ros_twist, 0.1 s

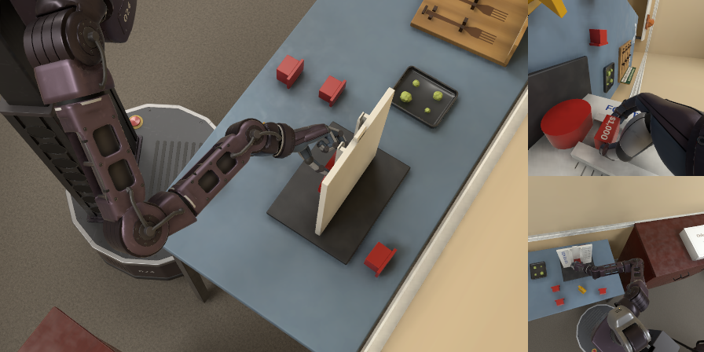R 500 -177 136, 69 -41 -60, 51 86 0, 40, tips 13 12 105, 20 65 105, 5 66 105, -8 34 48, -18 34 43. Base. Camera 439 -708 1360, -5 37 -93, 100 7 -3

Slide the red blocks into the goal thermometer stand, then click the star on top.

twist: {linear: {x: 0.000, y: 0.000, z: -0.068}, angular: {x: 0.00, y: 0.00, z: 0.00}}
gripper: {position: 0.026}
thumb: {thumb_x: 0.000, thumb_y: 0.000, thumb_z: 0.000}
index: {index_x: 0.006, index_y: 0.012, index_z: 0.008}
middle: {middle_x: 0.000, middle_y: 0.000, middle_z: 0.000}
ring: {ring_x: 0.000, ring_y: 0.000, ring_z: 0.000}
little: {little_x: -0.003, little_y: 0.010, little_z: -0.010}
cmd_vel: {linear: {x: 0.000, y: 0.000}, angular: {z: 0.00}}
